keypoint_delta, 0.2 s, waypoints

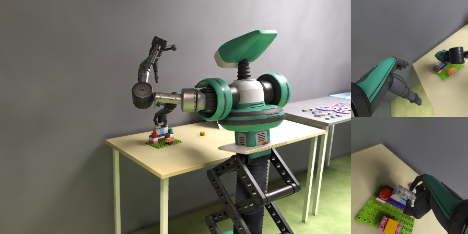R -85 587 2040, -3 100 -3, -66 0 75, 16, tips 15 26 106, 18 68 109, 7 45 63, -11 43 56, -22 42 51. L -126 264 1840, 0 100 0, 57 0 -82, 96, tips 15 12 123, 21 -106 124, 4 -106 125, -13 -107 122, -28 -104 102. Base. Camera 1428, 0 25 97, 100 -2 0

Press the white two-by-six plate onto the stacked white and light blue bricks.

R499505501491500511511500489t501511495i502485493m500499500r500500500l501500500 L500500501 B500500500
